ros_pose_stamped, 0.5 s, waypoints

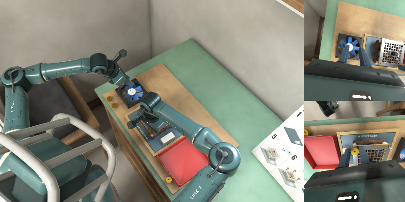R 426 -12 909, -1 0 -100, 26 97 0, 29. L 563 187 957, 44 -24 -87, -47 -88 0, 31. Base. Camera 39 -272 1854, 45 30 -84, 51 -86 -3
right_pose: {position: {x: 0.4257, y: -0.0125, z: 0.9091}, orientation: {x: -0.130, y: -0.991, z: 0.001, w: 0.003}}
right_gripper: {position: 0.0286}
left_pose: {position: {x: 0.5625, y: 0.1874, z: 0.9570}, orientation: {x: 0.938, y: -0.232, z: 0.251, w: 0.065}}
left_gripper: {position: 0.0306}
base: {forward: 0.0000, left: 0.0000, turn_left: 0.000}

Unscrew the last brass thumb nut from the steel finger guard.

right_pose: {position: {x: 0.4262, y: -0.0122, z: 0.9090}, orientation: {x: -0.669, y: -0.743, z: 0.004, w: 0.003}}
left_pose: {position: {x: 0.5626, y: 0.1874, z: 0.9569}, orientation: {x: 0.938, y: -0.232, z: 0.251, w: 0.064}}
base: {forward: -0.0002, left: 0.0000, turn_left: 0.000}
